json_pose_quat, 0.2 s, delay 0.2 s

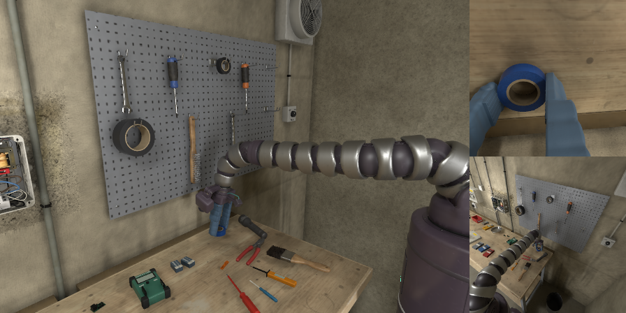R 794 168 18, 16 11 -98, -18 98 8, 60. Camera 21 874 595, 66 -71 -24, -73 -68 0
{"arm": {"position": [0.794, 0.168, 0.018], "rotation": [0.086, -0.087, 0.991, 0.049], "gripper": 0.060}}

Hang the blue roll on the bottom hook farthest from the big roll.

{"arm": {"position": [0.763, 0.168, 0.058], "gripper": 0.046}}
